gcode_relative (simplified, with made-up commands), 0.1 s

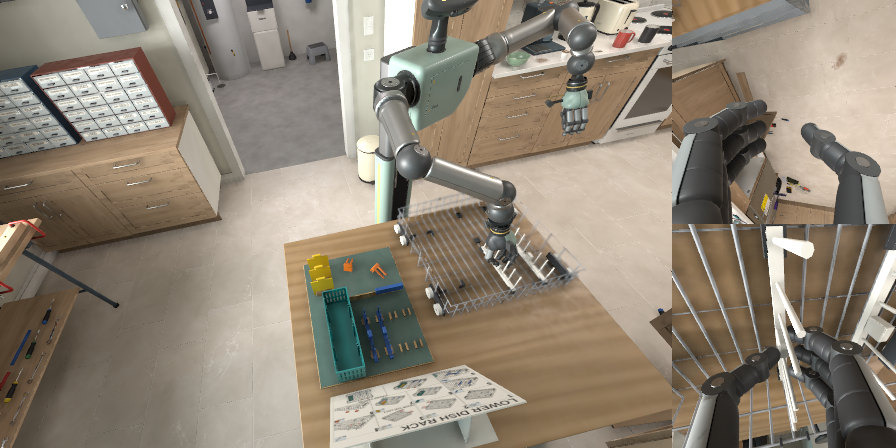R 645 -185 63, 29 7 -96, 31 94 16, 13, tips 0 -13 144, 23 11 147, 0 17 146, -23 11 146. L 472 342 300, 28 1 -96, -73 64 -21, 35, tips 0 27 145, 23 -26 146, 0 -26 146, -23 -26 147. Base. Camera 869 -943 1014, -59 31 -75, 56 82 -10

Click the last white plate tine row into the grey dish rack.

T1 G91 G1 X0.0 Y-0.1 Z15.5 A0.0 B0.0 C0.0 S28.3
T1 M100 (thumb) 0.0 -2.0 0.5
T1 M100 (ring) 0.0 1.3 0.0
T2 G91 G1 X0.0 Y0.0 Z0.0 A0.0 B0.0 C0.0 S35.8
